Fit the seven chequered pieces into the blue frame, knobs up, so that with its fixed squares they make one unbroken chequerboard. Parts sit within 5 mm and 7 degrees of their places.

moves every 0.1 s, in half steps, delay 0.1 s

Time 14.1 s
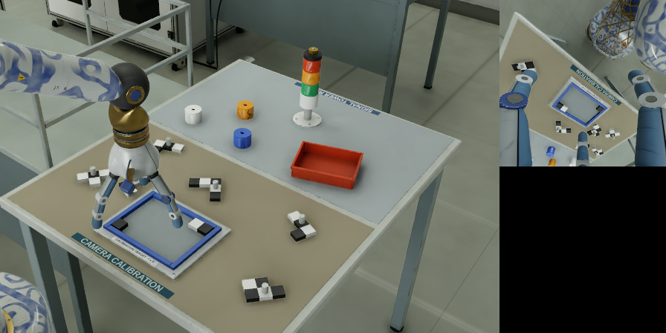C536 R449686468500600500411500546142t500418647i571541647m429541647e385598425

hold
B503501495
B511505484
B521509469
B531513456
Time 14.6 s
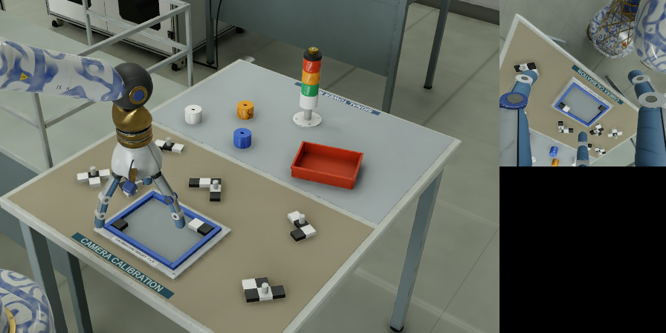C536 R451686468500600500413500548142t500418647i571541647m429541647e386598427

B537515446
B540516442
B540516442
B536515447
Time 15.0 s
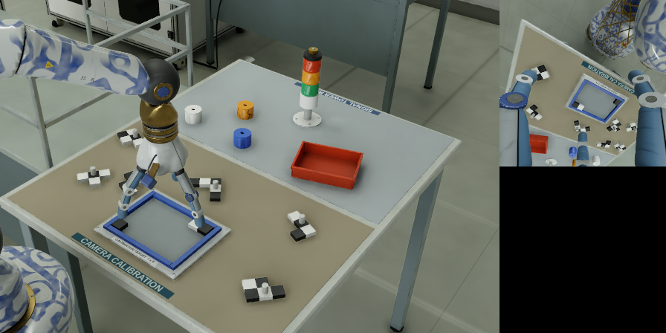C536 R462686472500600500422500562142t500418647i571541647m429541647e391598441

B529512456
B521509469
B510504485
hold
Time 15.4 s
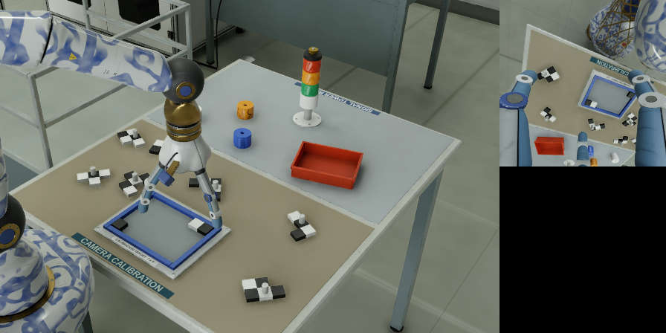C536 R471686474500600500430500571142t500418647i571541647m429541647e397598452

hold
hold
hold
hold
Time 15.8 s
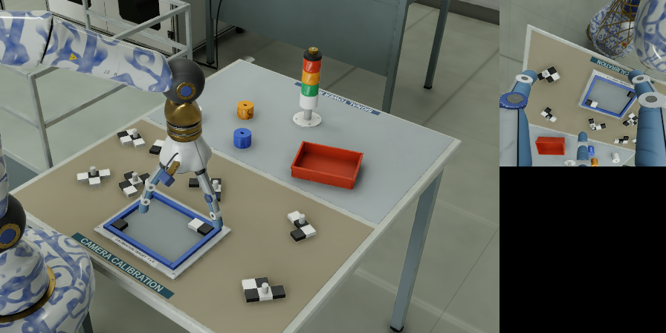C536 R470686474500600500430500571142t500418647i571541647m429541647e397598452

Rt500501500i499500500m501500500
R503502499500502500500t500507500i494497500m506497500
R510508499500506500500t500512500i490494500m510494500
R517516498500510500500t500511500i491494500m509494500
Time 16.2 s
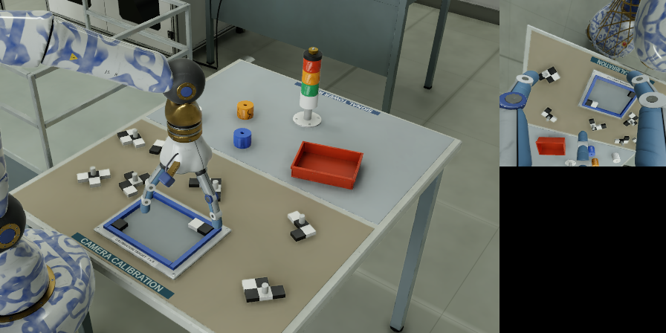C536 R471686473500600500430500572139t500423647i567539647m433539647e397598453

R525524496500514500500t500509499i491495499m509495499
R535532494500520500500t500506500i491495500m509495500
R545540493500526500500t500505500i490495500m510495500
R554544493499530497500t500505500i490494500m510494500
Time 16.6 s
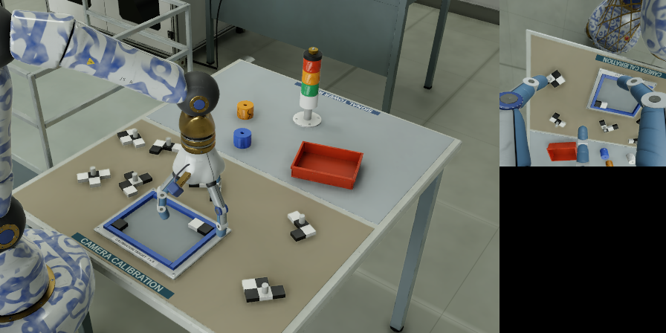C536 R477693473499600500440499580112t500434647i555532647m445532647e403599458

R558548491499534497500t500507500i490494500m510494500
R562550491498536499500t500508500i490494500m510494500
R564550492499538497500t500508500i490494500m510494500
R561550493501536498500t500508500i490494500m510494500
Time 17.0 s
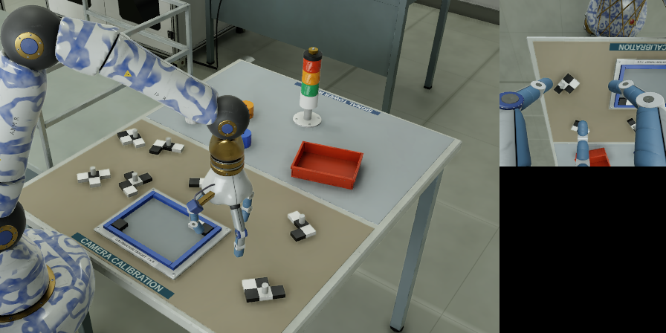C536 R490703471499600500463500593089t500443647i543525647m457525647e417604468

R558548491501534498500t500508500i490494500m510494500
R555550491499532497500t500508500i489494500m511494500
R544550495499526497500t500510500i489494500m511494500
R532548495501520498500t500512500i489494500m511494500
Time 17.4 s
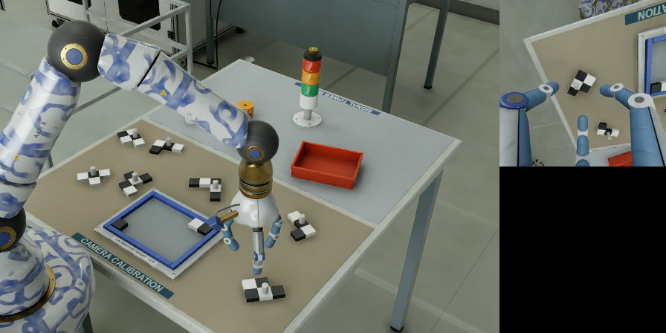C536 R503714470499600500487500599064t500453647i531518647m469518647e431612474

R523548496501514498500t500512500i490494500m510494500
R515546497501510498500t500512500i495497500m505497500e526526514
R507542499t500513500i496497500m504497500
R502534501t500512500
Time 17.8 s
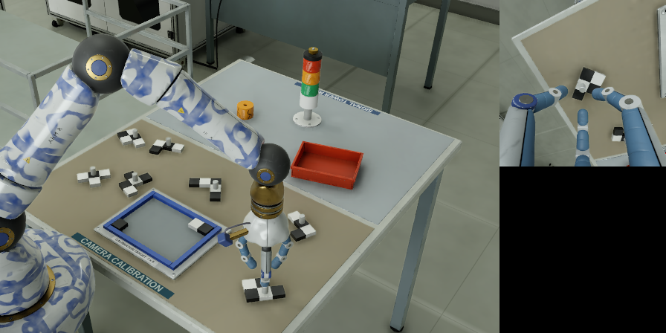C536 R507725469500600500497500600039t500467647i521512647m479512647e439619477

R500526500498500499500t500505498i491495497m509495497
R500518500t500502500i499499500m501499500
R500510500t500502500
Ri503502501m497502501
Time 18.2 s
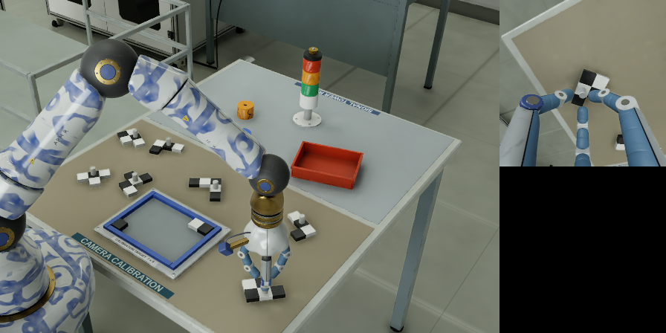C536 R508730469500600500497500600026t500475646i517509646m483509646e441622479

hold
R500500500
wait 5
R502506501
R504516502t500502500i497498500m503498500
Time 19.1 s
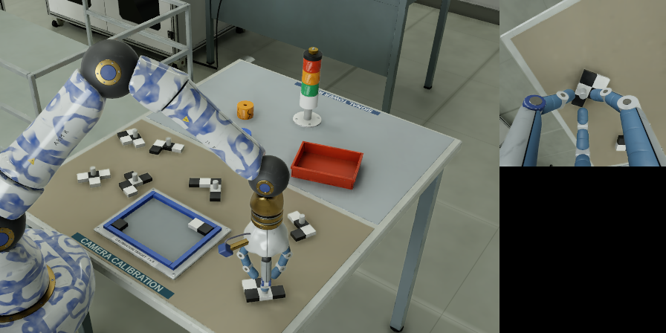C536 R508730469500600500497500600028t500478646i519511647m481511647e442622479

R504522500t500505500i495497500m505497500
R503524499
R502520501t500505500i495497500m505497500
R500516500t500505500i495497500m505497500
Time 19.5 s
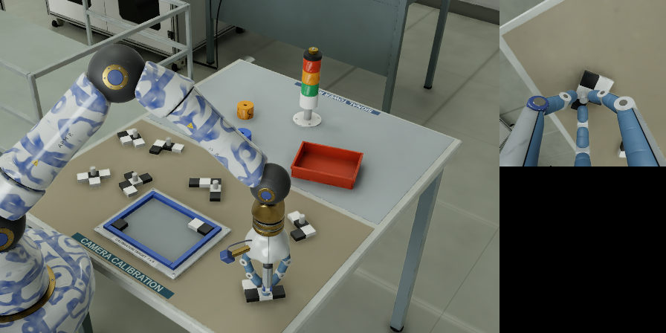C536 R508735469500600500497500600019t500482646i515509647m485509647e444625479

Rt500505500i495497500m505497500
Rt500505500i495497499m505497499
R500500500t500505500i499500499m501500499
Rt500508496i488494493m512494493
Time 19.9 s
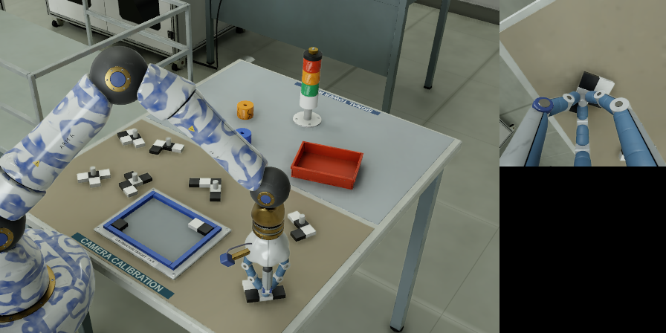C536 R508737469500600500497500600011t500487647i512506648m488506647e445625479

Rt500515491i478487485m522488485
Rt500521486i470482477m530483477
Ri471483477
Ri472484478m528484478
hold
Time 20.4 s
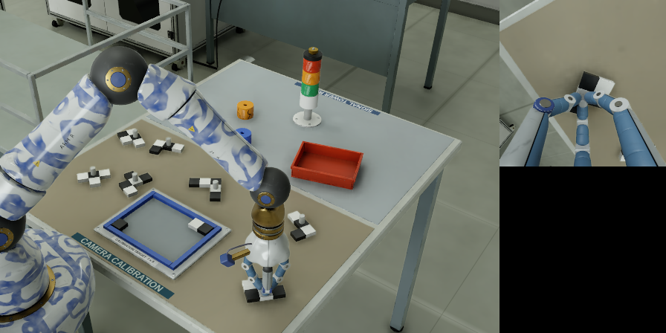C536 R508737469500600500497500600007t500489646i510505646m490505646e445626479

hold
R500490500
R499478502
R496460503502502501500
R490446506502506501500
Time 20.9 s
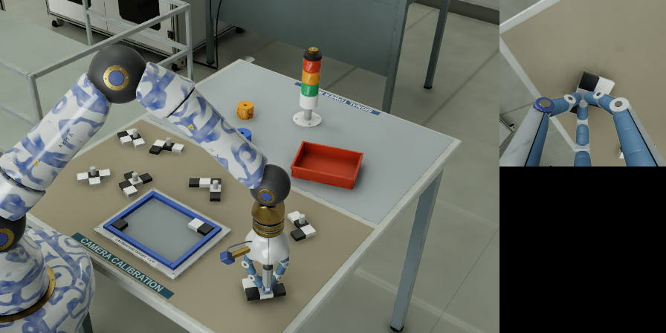C536 R508735469500600500497500600007t500489646i511505646m490505646e444624479

R467446518500514500500
R442458530500526500500
R417476543500536500500e428460520
R401492551500544500500i471485478m528485478e422462521
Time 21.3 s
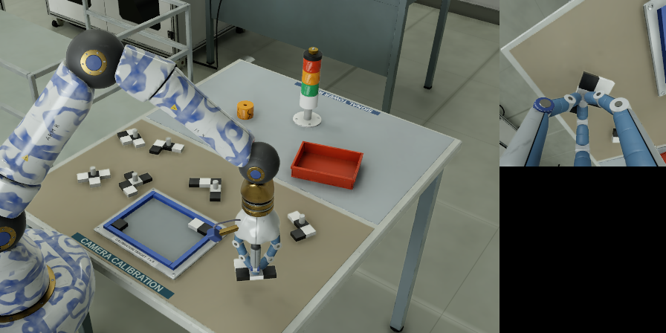C536 R501724473500600500509500600007t500489646i511506646m490505646e434617479

R393498558502548501500e419464515
R391498557502548501500
R391498557501548503500
R394500556501548503500
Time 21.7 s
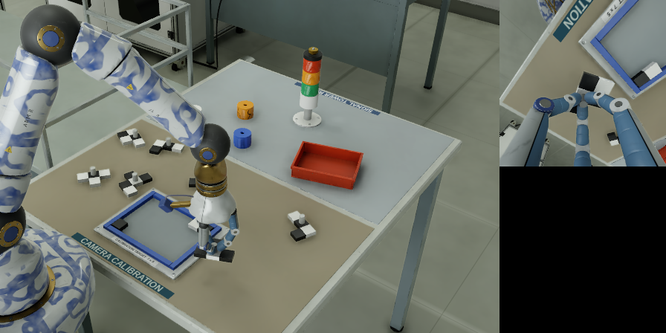C536 R478723485501600501542499591007t500489646i510506646m490506646e416609482

R401504551502544501500
R418512542502536501500
R445526529501524503500
R471536516501514503500
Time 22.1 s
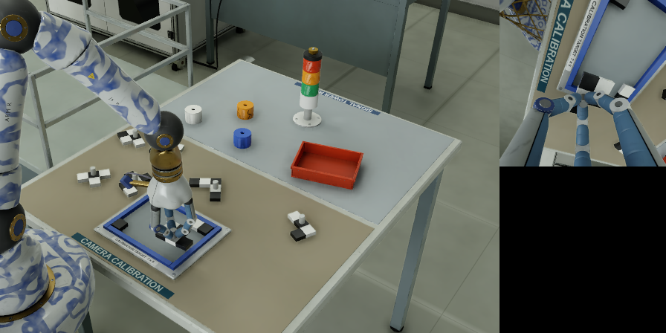C536 R457725495501600501569499573007t500489646i510506646m490506646e403604480

R490530506
R498518499
R501508498
R500502500
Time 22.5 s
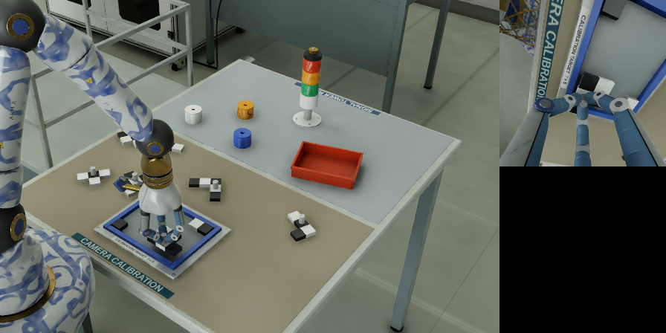C536 R453731497500600501573499568007t500489646i510506646m490506646e404606484

hold
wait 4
Ri471486478m529486478
R496502500503498499500
R493504501504498497500
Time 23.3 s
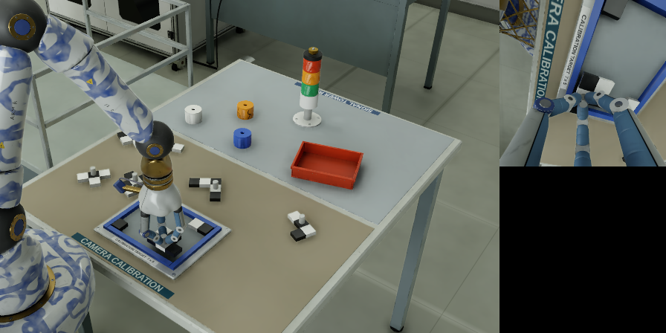C536 R453732498500600502573499569007t500489646i510506646m490506646e404606484

R496506500
R498508499
R500508500
R501508498
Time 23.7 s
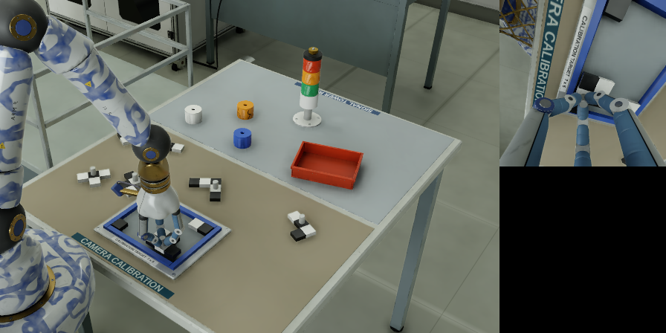C536 R452733498501600503572497569007t500490645i510506646m490506646e405606484

R499510497
R499510497
R501508498
hold
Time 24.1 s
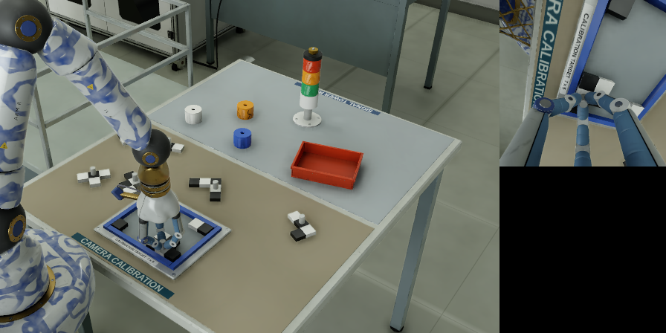C536 R452735497501600503572497569007t500490645i510506646m490506646e406607485

hold
R498500499
hold
hold
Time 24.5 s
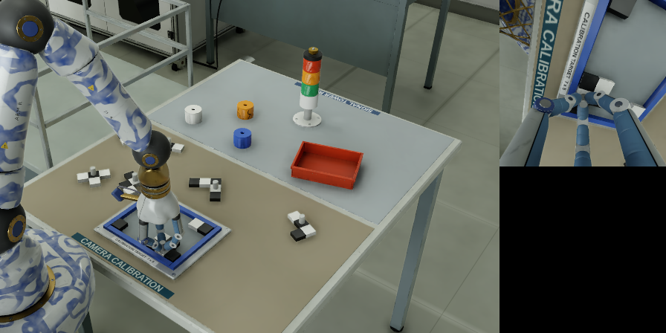C536 R452736497501600503572497569007t500490645i510506646m490506646e407607486

Rt500511494i482492490m517492490
Rt500501499i498499499m502499499
Rt500499500i501500500m499500500
Rt500499500i501501500m499501500
Rt500498500i501501500m499501500
Ri502501499m499501499
Rt500494500i505503499m495503499
hold
Ri503502500
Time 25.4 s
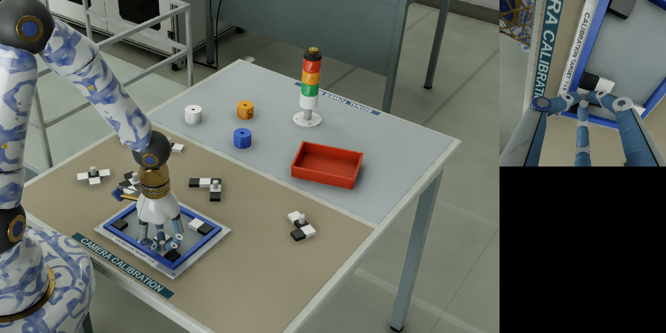C536 R452736497501600503572497569015t500485646i514508646m487508646e407607485

Rm499501501
R500496500t500497501i502501501m498501501
R500486500
R498474508500498500500i502501500
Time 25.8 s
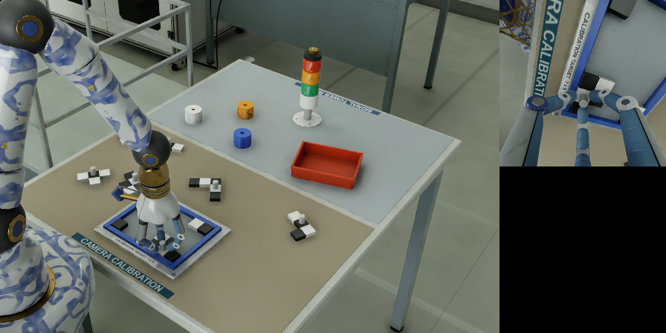C536 R452736497501600503572497569024t500481646i517510646m483510647e406607485

R495460522500494500500t500499500e468488487
R488458546500486500500
R478474577500476500500
R474490602498468499500
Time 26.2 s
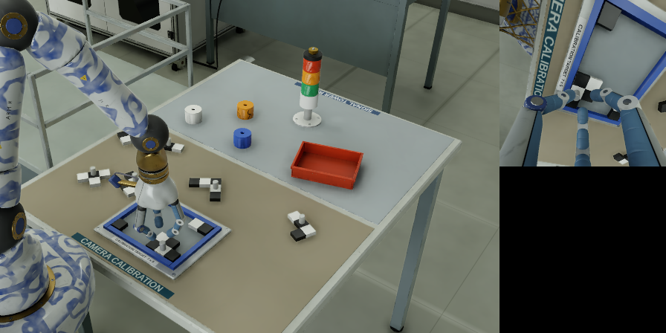C536 R451728502500600503568497573027t500478647i519511646m482511647e400605483

R470498616498462499500
R466500620500460500500
R465500618502460501500
R465502622502460501500e484532555
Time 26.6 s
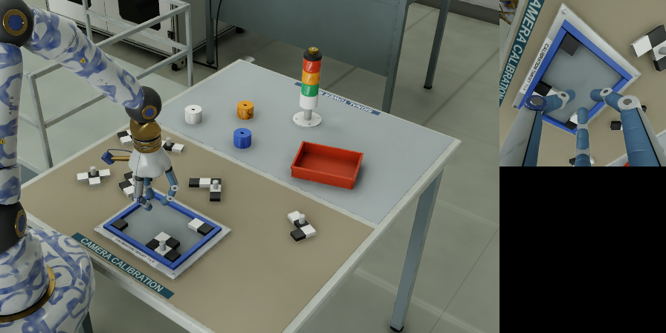C536 R444727526501600502547498588027t500478647i519511646m482511647e396608491

R467502621500462500500
R467502623500460500500
R466500620502460501500
R466502620502460501500
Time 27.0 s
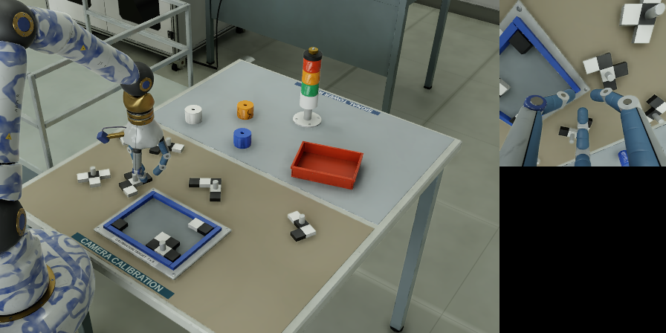C536 R437727552500600501519499598027t500478647i519511646m482511647e393616503

R466502620502460501500
R467502621502460501500
R467502621501460498500e502572558
R466502620501462498500e504584559
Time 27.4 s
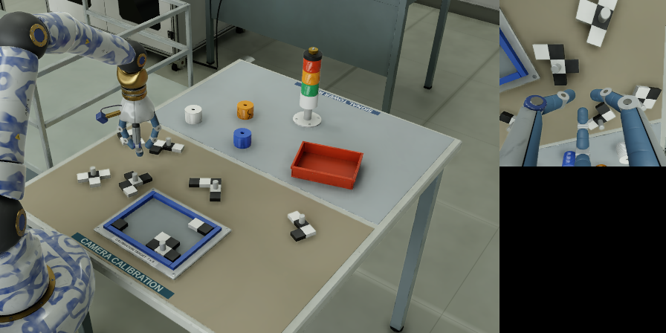C536 R429727578500600500488500599027t500478647i519511646m482511647e394628515

R466504616502462501500e514596558
R473510599502468501500
R480522574502476501500
R488528546502484501500
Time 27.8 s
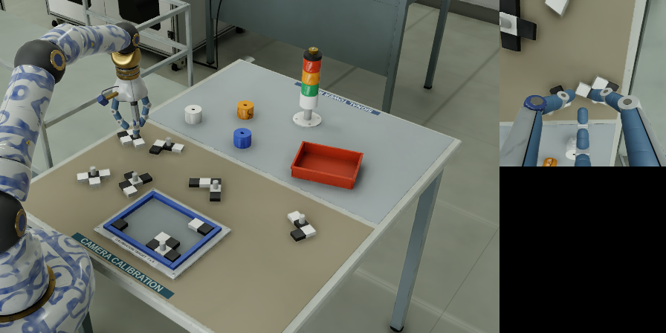C536 R422727603500600499463501593027t500478647i519511646m482511647e396649528

R497524521
R503514506
R502506501
hold
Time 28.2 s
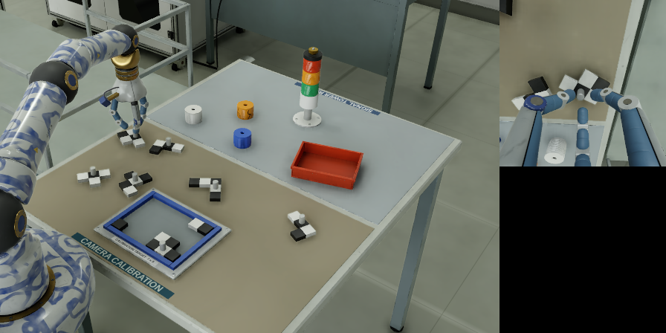C536 R420732609500600500456500590027t500478647i519511646m482511647e399660531

hold
hold
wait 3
R503504499
R505508496t500503500i498499500m503498500
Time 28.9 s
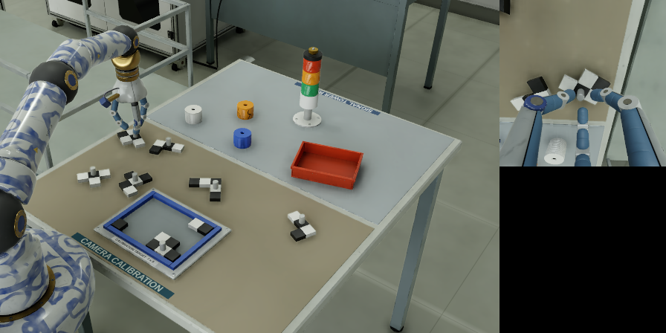C536 R420732609500600500456500590027t500478647i519511646m482511647e399660531

R505512496t500505500i496498500m505497500
R502514496t500505500
R501512498t500505500i496498500m505497500
R500508500t500505500i496497500m505497500
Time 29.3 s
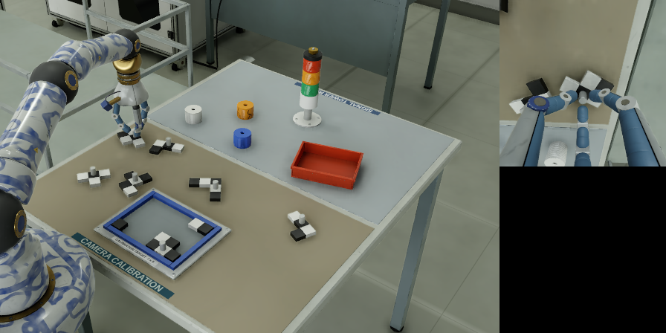C536 R421735608500600500456500590020t500483647i516510646m485509647e399660531

R500504500t500505500i496497500m505497500
Rt500505500i496497500m505497500
Rt500500499i496498500m501499499
Rt500506497i494496496m508495495
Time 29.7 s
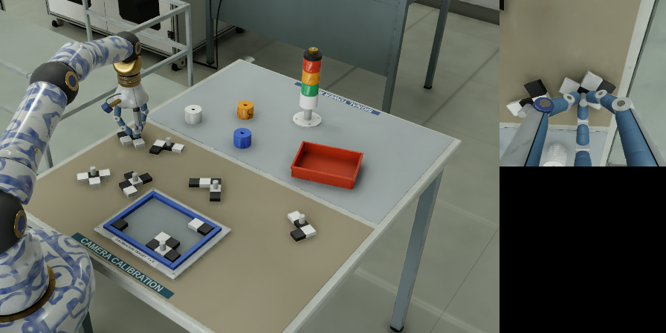C536 R421736608500600500456500590011t500487647i513507647m489506648e399660532

Rt500514492i483490489m518489487
Rt500521488i476486482m526485481
Rt500517491i481489487m521488486
hold
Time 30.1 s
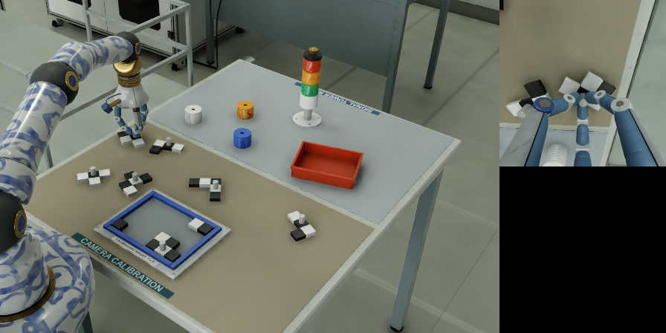C536 R421736608500600500456500590008t500488646i511506646m491505646e399660532

hold
R500490500
R501478498
R504456493500498500500
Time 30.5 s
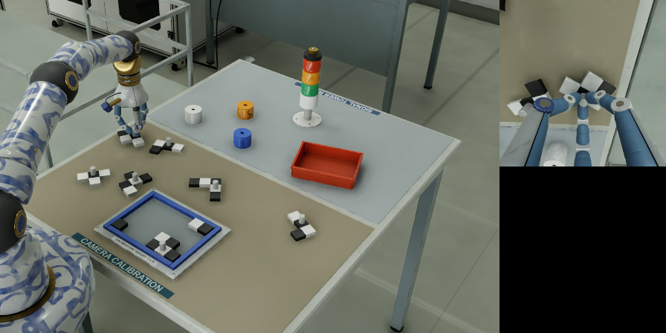C536 R421735608500600500456500590007t500488646i511506646m491505646e399660532

R508442482500496500500
R521448454500492500500
R533464424500486500500t500517490i480488485m521487485
R543482398498482499500t500519489i477486483m524486483
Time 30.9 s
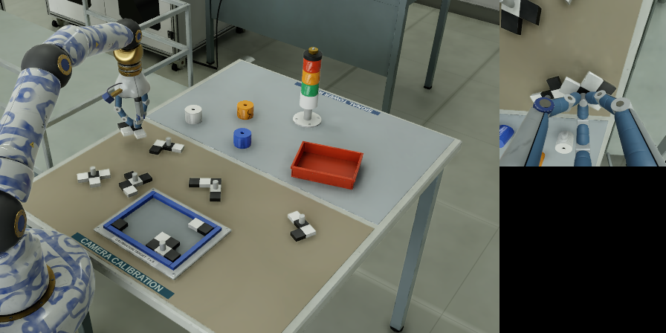C536 R424725601500600501452500588007t500488646i511507646m491505646e398649528

R547492385497480501500t500521487i475485481m526484480e501410441
R550496379497480501500t500522486i474484479m527484478
R551498378497480501500
R550498379497478501500i474484480m527484479
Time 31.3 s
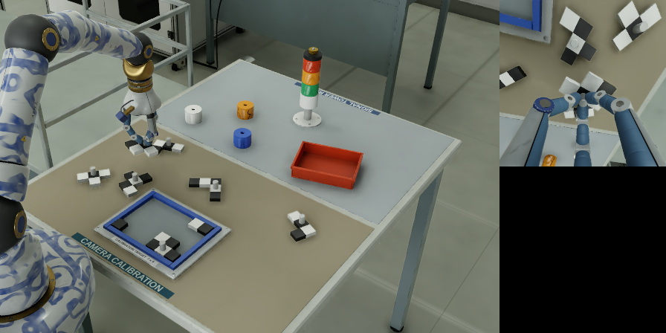C536 R433723580500600501440499580007t500489646i511506646m491505646e398628514

R550498379497478501500
R549498378496478500500
R549500381496480498500e516462445
R547504389498482499500e517470452
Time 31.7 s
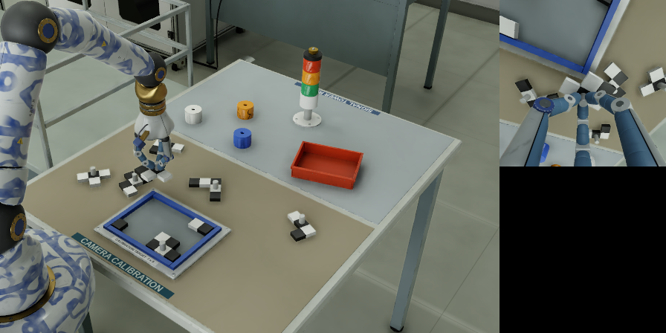C536 R445723550500600500426500568007t500489646i511506646m491505646e404615500

R541510401497482501500e519478460
R529524431497488501500
R516536463498494499500
R506532485t500520489i477485483m524485482
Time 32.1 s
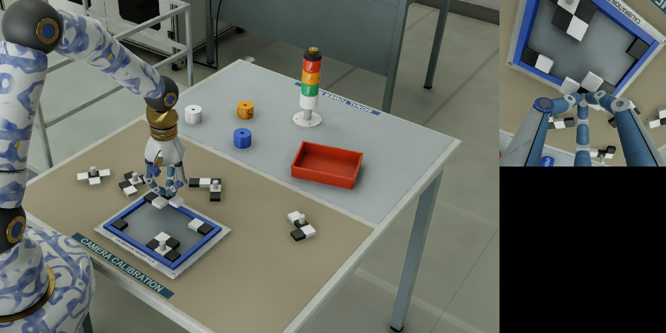C536 R452726533500600500420500560007t500489646i511506646m491505646e408611492

R503520495t500521487i475485480m525485480
R501510498t500520489i477485483m524485482
R500502500t500516491i481488487m519488487
hold
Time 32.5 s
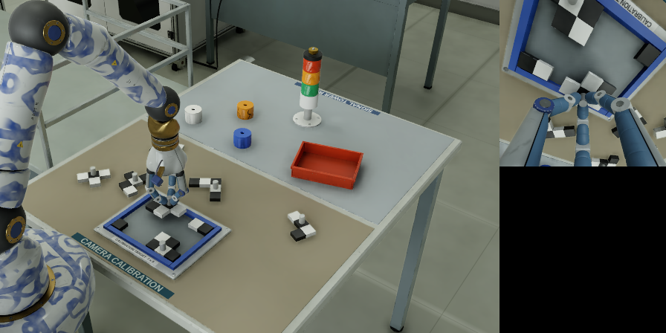C536 R453732531500600499419501559007t500488646i511506646m491505646e410612494

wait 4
R499500502500498500500
R499502502
R497504501501498498500
R497506501
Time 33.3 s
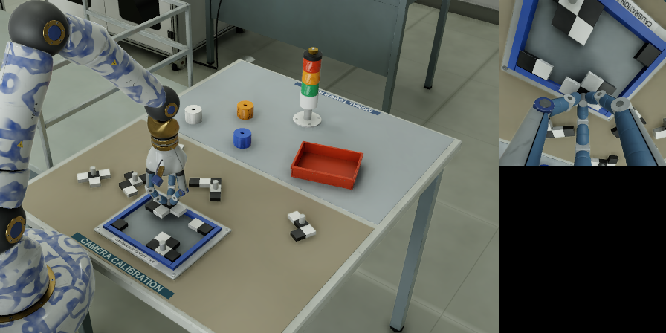C536 R453732531500600499419501558007t500488646i511506646m491505646e410612494

R500506500
R500508500
R500508500
R500510500
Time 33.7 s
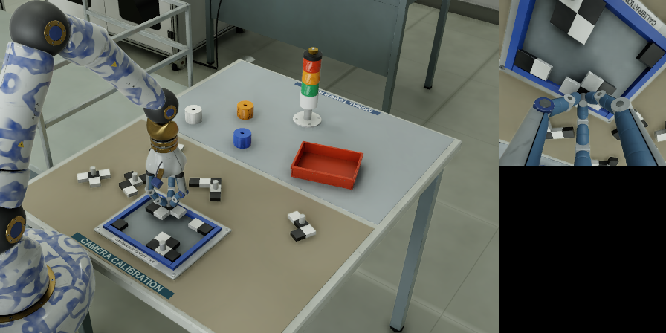C536 R453733531501600500418501558007t500488646i511506646m491505646e410613495

R502510501
R502508501
hold
R500500500
